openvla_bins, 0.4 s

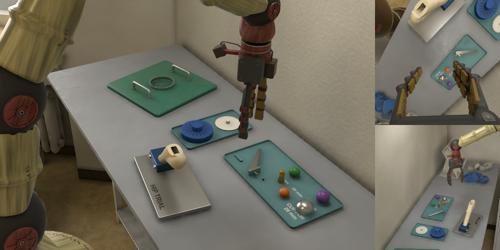R 144 -8 1101, 0 84 55, 37 -51 78, 81. Base. Camera 1759, 0 -83 -56

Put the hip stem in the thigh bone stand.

150 153 204 129 221 191 98 128 128 128
